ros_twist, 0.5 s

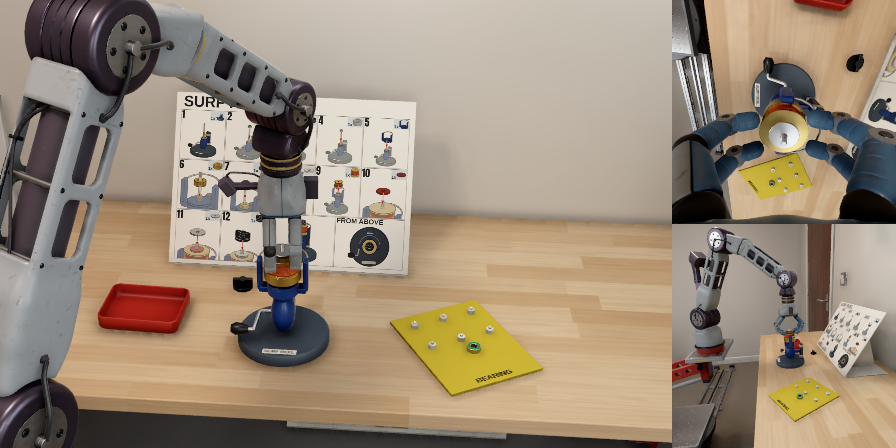R 765 -256 152, 1 0 -100, 99 13 1, 46, tips 18 -31 130, 18 31 130, -18 31 130, -18 -31 131. Camera -517 -414 952, 87 5 -50, 7 -100 1

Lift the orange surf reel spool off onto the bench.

twist: {linear: {x: 0.000, y: 0.000, z: 0.000}, angular: {x: 0.00, y: 0.00, z: 0.00}}
gripper: {position: 0.037}
thumb: {thumb_x: 0.000, thumb_y: 0.005, thumb_z: 0.000}
index: {index_x: 0.000, index_y: -0.008, index_z: 0.000}
middle: {middle_x: 0.000, middle_y: -0.005, middle_z: 0.002}
ring: {ring_x: 0.000, ring_y: 0.008, ring_z: 0.000}
